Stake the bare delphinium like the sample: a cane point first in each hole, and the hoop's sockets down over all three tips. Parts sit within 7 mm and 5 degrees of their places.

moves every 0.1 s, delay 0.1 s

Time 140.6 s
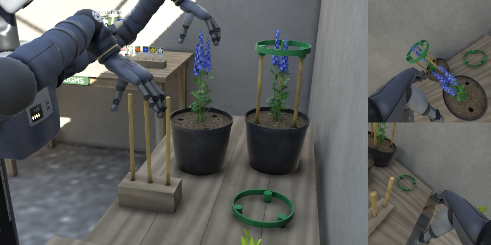C521 R472583480500600500598500481096t515488623i521606624m504606625r487607622l472604602e429548406 L511564592500600500402500519096t515512623i521394624m504394625r487393622l472396602e443565641

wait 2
Li501500500r500511501l500502501
Li502500500m501500500r500542494l502524507
Li502500500m502500500r502564467l506554496
Lr503552448l507562468
Lr502524453l504538454
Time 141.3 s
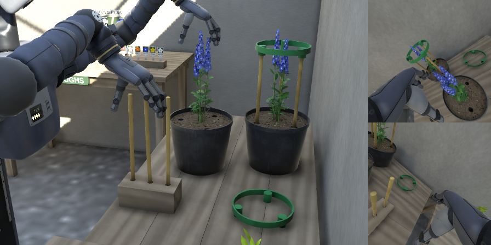C521 R472583480500600500598500481096t515488623i521606624m504606625r487607622l472604602e429548406 L511564592500600500402500519096t515512623i523395624m505394625r488436614l474422609e443565641

Li501500500l502512463
Ll500499483
Lt500499500i500502501m500501500r500500497
L500490500t500491501i500512501m500509500
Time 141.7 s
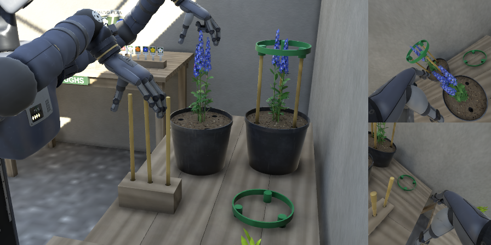C521 R472583480500600500598500481096t515488623i521606624m504606625r487607622l472604602e429548406 L511564592500600500402500519096t515512623i524395624m506394625r490460568l478461562e443565641

L500476500500501500500t500489501i500515501m500512500l501500499
L501462495t500485501m500512500
L504454487500502500500t500488500i500510499m500512500
L508463473500503500500t500487500i500511500m500512500
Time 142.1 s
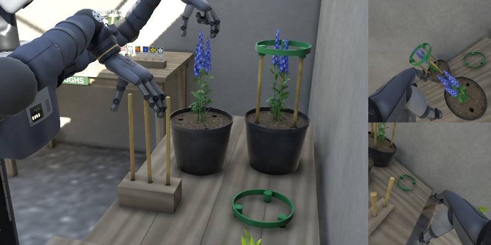C521 R472583480500600500598500481096t515488623i521606624m504606625r487607622l472604602e429548406 L511552591500600500402500520076t515499624i524410625m506407625r490460566l479461560e449558635

L513482458501503500500t500487500i500512500m500512500
L512502450501503500500t500487500i500513500m500512500e519488476
L506518449500503500500t500489500i500512500m500512500
L497528453499503499500t500491500i500505500m500512500
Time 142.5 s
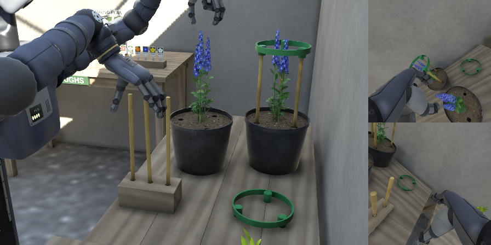C521 R472583480500600500598500481096t515488623i521606624m504606625r487607622l472604602e429548407 L516546572500600501403499525045t515483624i524425625m506422625r490460566l479461560e457553624

L492535458499503499500t500493500i500505500m501505500
L490537460500503500500t500498500i500503500m501505500
L489538460500503501500i500501500m500501500
L489538459500503500500t500494499i500504500m500505499r500500499l500500499
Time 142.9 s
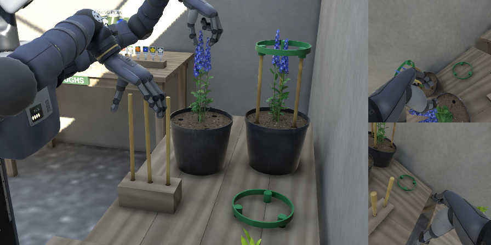C521 R472583480500600500598500481096t515488623i521606624m504606625r487607622l472604602e429548406 L513559556500600500404500528031t515476624i524431625m507430625r490460566l479461560e460557622

L489537460500503500500t500498500i500501500m500501500r500499500l500500499e510509490
L490531466t500493499i500504499m500504499r500500499e509506490
L493523476499502500500t500501500i500499500m500499500r500500501l500500501
L496513486
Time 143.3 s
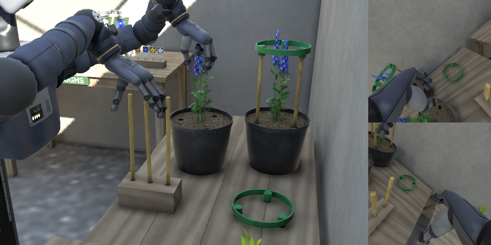C521 R472583480500600500598500481096t515488623i521606624m504606625r487607622l472604602e429548406 L508575540500600501405500532025t515473624i524433625m506433625r490460565l479461559e465561618

L499505495
hold
hold
hold
B496500494
